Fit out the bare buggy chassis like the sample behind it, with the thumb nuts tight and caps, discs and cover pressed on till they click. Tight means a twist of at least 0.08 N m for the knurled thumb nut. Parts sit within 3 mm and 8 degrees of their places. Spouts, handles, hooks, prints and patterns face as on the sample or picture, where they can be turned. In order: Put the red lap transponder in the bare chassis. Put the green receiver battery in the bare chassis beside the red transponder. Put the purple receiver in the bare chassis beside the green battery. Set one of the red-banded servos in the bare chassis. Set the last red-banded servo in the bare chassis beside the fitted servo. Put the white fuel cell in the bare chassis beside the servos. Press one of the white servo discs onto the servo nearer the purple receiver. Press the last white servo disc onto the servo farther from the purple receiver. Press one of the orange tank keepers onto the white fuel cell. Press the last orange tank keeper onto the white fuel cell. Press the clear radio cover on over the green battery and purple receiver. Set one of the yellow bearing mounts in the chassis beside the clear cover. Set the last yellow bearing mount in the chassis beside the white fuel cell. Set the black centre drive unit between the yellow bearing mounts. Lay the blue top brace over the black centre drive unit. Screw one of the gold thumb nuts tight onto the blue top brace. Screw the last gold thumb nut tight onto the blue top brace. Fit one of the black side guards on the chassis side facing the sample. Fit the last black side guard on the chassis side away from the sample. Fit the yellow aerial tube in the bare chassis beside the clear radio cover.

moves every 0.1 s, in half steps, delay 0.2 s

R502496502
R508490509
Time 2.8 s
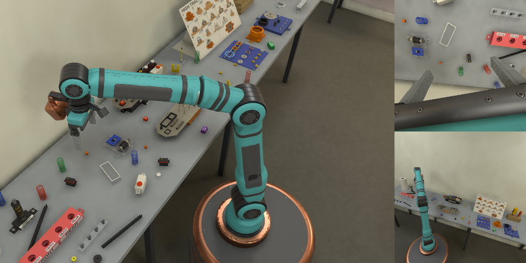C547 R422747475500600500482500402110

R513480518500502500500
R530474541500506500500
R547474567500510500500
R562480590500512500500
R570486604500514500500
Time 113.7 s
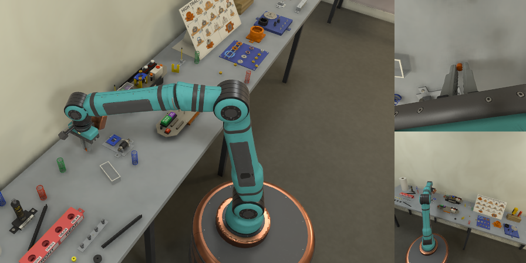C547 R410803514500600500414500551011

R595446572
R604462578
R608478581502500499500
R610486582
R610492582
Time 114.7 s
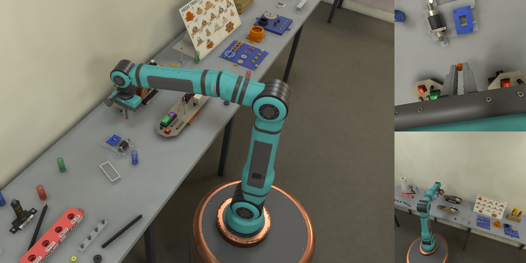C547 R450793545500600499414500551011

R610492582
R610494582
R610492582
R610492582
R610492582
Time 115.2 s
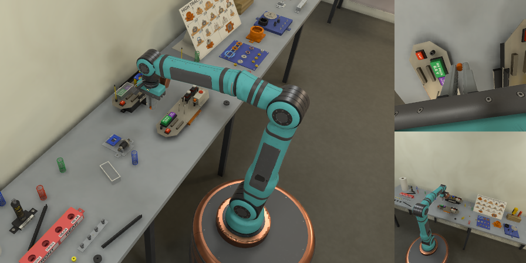C547 R472791562500600499414500551011

R610492582
R610492581
R610492582
R610492581
R610492581
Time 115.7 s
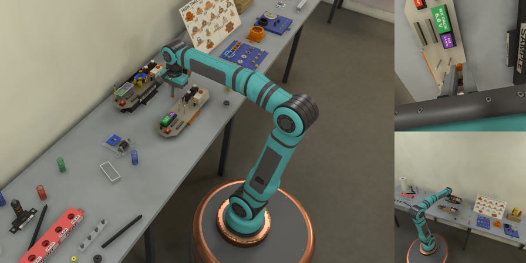C547 R495790579500600499414500551011

R610492581
R607496581
R599506574
R586518563
R560534544
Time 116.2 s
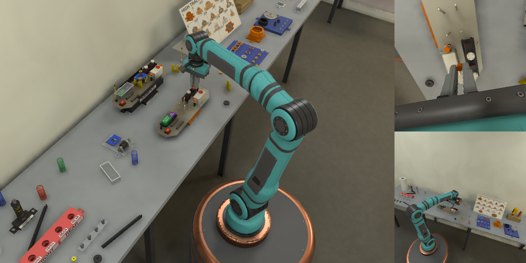C547 R517790596499600500414500551011

R536540525
R515532510
R506516503
hold
R502500499
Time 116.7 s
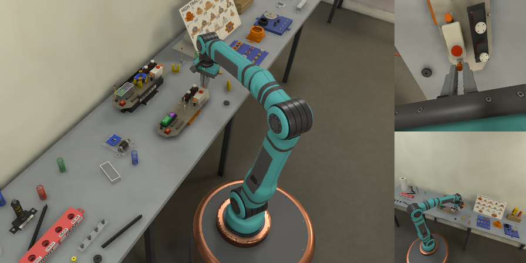C547 R525796602500600500414500551011

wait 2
R501508497
R501518497
R501522497
R502518499
R500514500
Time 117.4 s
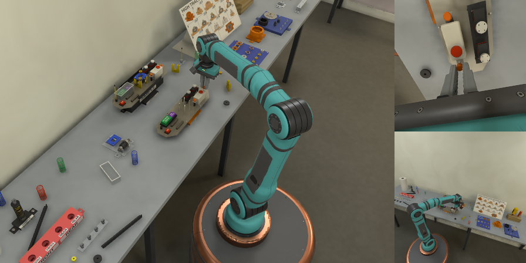C547 R525799602500600500414500551011

R502512499
R502510499
hold
hold
R502510499
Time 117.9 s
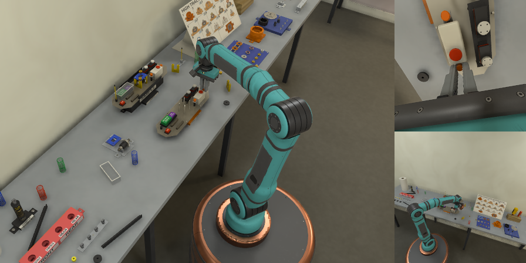C547 R525801602500600500414500551011

R501516497
R501524497
R501530497
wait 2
R502518499
R502508499
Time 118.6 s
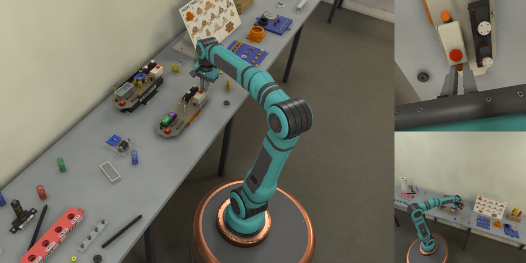C547 R525802602500600501414500551011

R502500499
R502494499
R502492499
hold
hold
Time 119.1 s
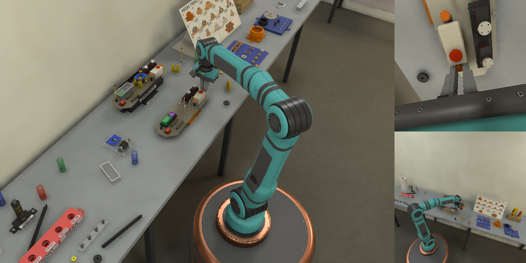C547 R525802602500600500414500551011

R502492499501500502510
R502492499501500502506
hold
hold
hold
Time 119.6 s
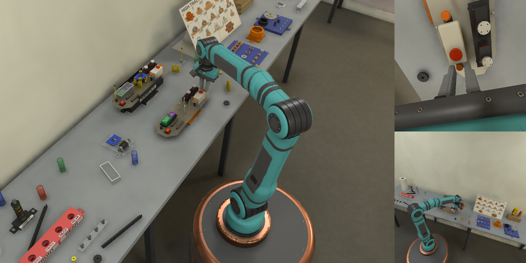C547 R525801602500600500414500551017

hold
R501478497
R499460494500498500500
R484442477500494500500
R466440453500486500500
R444454426500478500500
R429472407500472500536
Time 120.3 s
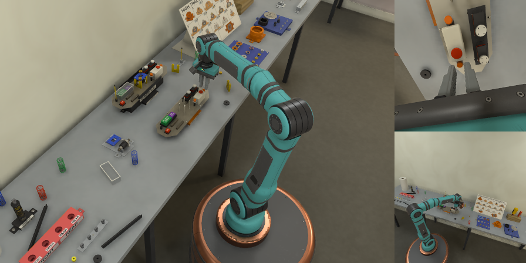C547 R521793598500600500411500546017

R420486394500470500500
R418492390498468501500
R417494389498468501500
R415496390498468501500
R415496387499468502500
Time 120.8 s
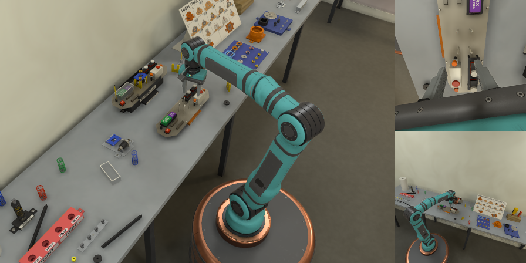C547 R506790579500600500404500528053

R415496389499468502500
R417496388498468502500
R415496389498468500500
R414496388498468500500
R416496388498466500500
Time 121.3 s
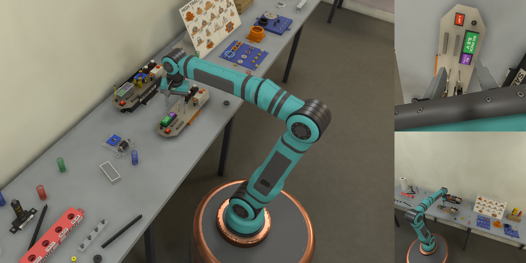C547 R487789553500600501400500503053

R415494389498466502500
R417494388498466502500
R414494388498468502500
R415496387500468502500
R415496388500468502500
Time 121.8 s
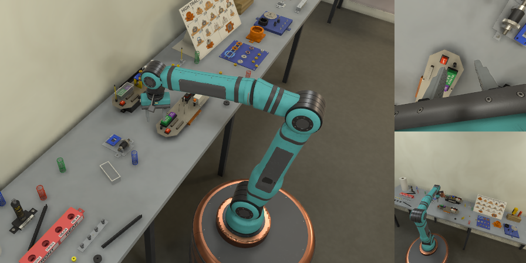C547 R471788533500600500402500481053

R415496389498468501500
R415496390498468499500
R413496388498468499500
R414496389498468499500
R415500390497468501500
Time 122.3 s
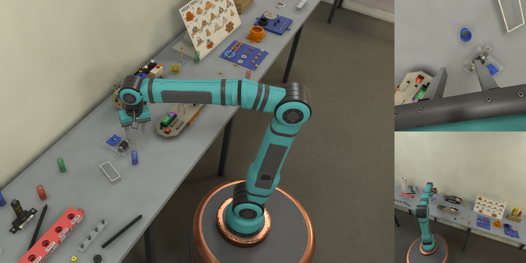C547 R453788510500600501409501459053

R419514394499468502500
R426534403499470502500
R442558424499478502500
R460574446497484501500
R478576469
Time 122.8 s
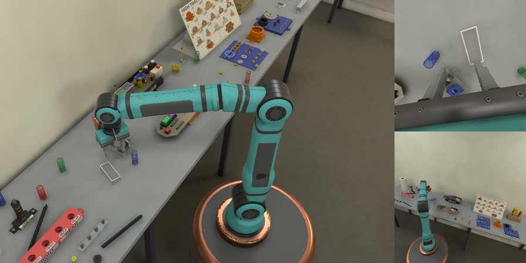C547 R436792489500600501419501441053

R489566484
R497542495
hold
R502506501
hold
